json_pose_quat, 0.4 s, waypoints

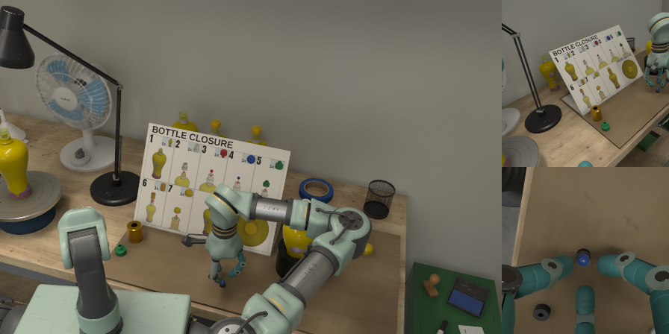R 390 -169 56, 0 1 -100, 92 -40 0, 25, tips 0 -20 146, 18 10 146, -18 10 147. L 294 352 354, 65 -75 -8, -70 -64 32, 142, tips 0 82 147, 71 -41 147, -71 -41 147. Base. Camera -450 -228 1016, 81 0 -59, 5 -100 6
{"right": {"position": [0.390, -0.169, 0.056], "rotation": [0.001, -0.836, -0.548, -0.003], "gripper": 0.025, "thumb": [0.000, -0.020, 0.146], "index": [0.018, 0.010, 0.146], "middle": [-0.018, 0.010, 0.147]}, "left": {"position": [0.294, 0.352, 0.354], "rotation": [0.380, 0.707, -0.193, 0.564], "gripper": 0.142, "thumb": [0.000, 0.082, 0.147], "index": [0.071, -0.041, 0.147], "middle": [-0.071, -0.041, 0.147]}, "base": [0.000, 0.000, 0.000]}

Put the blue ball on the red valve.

{"right": {"position": [0.388, -0.170, 0.029], "rotation": [0.000, -0.834, -0.552, 0.002], "gripper": 0.018, "thumb": [0.000, -0.017, 0.146], "index": [0.014, 0.008, 0.146], "middle": [-0.014, 0.009, 0.147]}, "left": {"position": [0.294, 0.352, 0.355], "rotation": [0.379, 0.707, -0.193, 0.564]}}
